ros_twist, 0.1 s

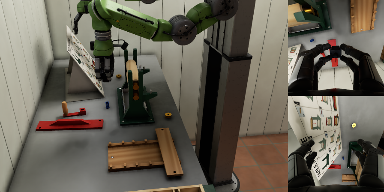R 502 -283 295, 0 0 -100, -99 13 0, 112, tips 18 -64 147, 18 64 147, -18 64 147, -18 -64 147. L 485 184 252, 2 1 -100, 32 95 1, 24, tips 19 18 146, 18 -21 146, -18 -20 146, -18 20 146. Base. Camera 593 1269 763, -20 -85 -49, -97 24 -1

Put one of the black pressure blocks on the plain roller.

right_twist: {linear: {x: 0.000, y: 0.000, z: 0.000}, angular: {x: 0.00, y: 0.00, z: 0.00}}
right_gripper: {position: 0.112}
right_thumb: {thumb_x: 0.000, thumb_y: 0.000, thumb_z: 0.000}
right_index: {index_x: 0.000, index_y: 0.000, index_z: 0.000}
right_middle: {middle_x: 0.000, middle_y: 0.000, middle_z: 0.000}
right_ring: {ring_x: 0.000, ring_y: 0.000, ring_z: 0.000}
left_twist: {linear: {x: -0.182, y: -0.085, z: 0.117}, angular: {x: -0.05, y: 0.06, z: 0.33}}
left_gripper: {position: 0.009}
left_thumb: {thumb_x: 0.000, thumb_y: 0.000, thumb_z: 0.000}
left_index: {index_x: 0.000, index_y: 0.000, index_z: 0.000}
left_middle: {middle_x: 0.000, middle_y: 0.000, middle_z: 0.000}
left_ring: {ring_x: 0.000, ring_y: 0.000, ring_z: 0.000}
cmd_vel: {linear: {x: 0.000, y: 0.000}, angular: {z: 0.00}}
